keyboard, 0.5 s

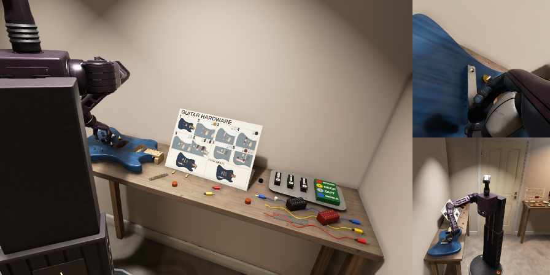R -501 575 1080, 0 100 0, 73 0 68, 29, tips 12 18 104, 20 60 105, 5 60 105, -9 34 55, -18 33 49. Base. Camera 657, 3 44 90, 100 -7 0

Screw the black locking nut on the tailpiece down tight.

> d1 q34 little 0 0 1
